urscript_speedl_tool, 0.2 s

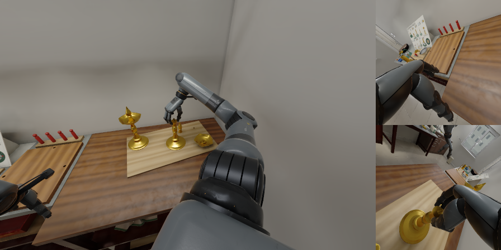R -77 426 591, 0 100 0, -84 0 -55, 27, tips 17 27 123, 26 70 124, 6 71 124, -13 40 65. L -496 461 164, 0 100 0, 91 0 -42, 96, tips 17 13 122, 29 -106 123, 6 -107 125, -18 -107 121. Base. Head -65 38. Camera 620, 0 61 79, 100 0 0

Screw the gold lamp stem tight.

speedl(in_tool([-0.001, 0.005, 0.004, 0.00, 0.00, 0.76]), a=5) # right
rq_move(224) # right
set_thumb([0.005, 0.025, -0.015]) # right
set_index([-0.003, -0.015, -0.005]) # right
set_middle([0.000, -0.014, -0.005]) # right
set_ring([0.000, 0.000, -0.009]) # right
speedl(in_tool([0.000, 0.000, 0.000, 0.00, 0.00, 0.00]), a=5) # left
rq_move(0) # left
set_thumb([0.000, 0.000, 0.000]) # left
set_index([0.000, 0.000, 0.000]) # left
set_middle([0.000, 0.000, 0.000]) # left
set_ring([0.000, 0.000, 0.000]) # left
set_base([0.000, 0.000, 0.00])
set_head([0.00, 0.00])
